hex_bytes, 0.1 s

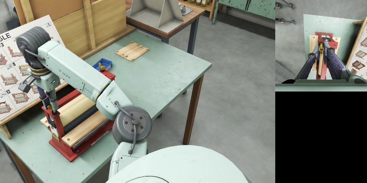R -291 638 638, -1 100 0, -81 -1 58, 13. Base. Camera 928, 0 67 74, 100 0 0

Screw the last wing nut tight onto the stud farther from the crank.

80080181280380072BFF8800800800
